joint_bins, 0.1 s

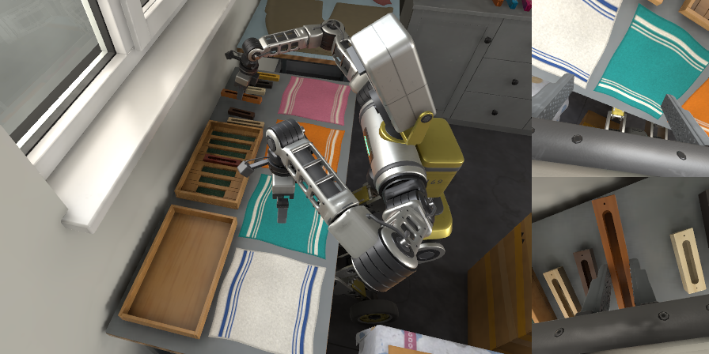R joints 117 68 -116 92 -90 77 42, 494 -421 58, 25 -8 -97, -32 -95 0, 24. L joints 140 45 -109 107 -52 98 -121, 358 187 225, 0 0 -100, 0 -100 0, 110. Torso joints 240. Base. Camera 393 681 931, 0 -62 -78, -100 0 0

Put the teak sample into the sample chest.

131 122 128 130 131 130 133 0 128 128 128 128 128 128 128 255 128 128 128 128
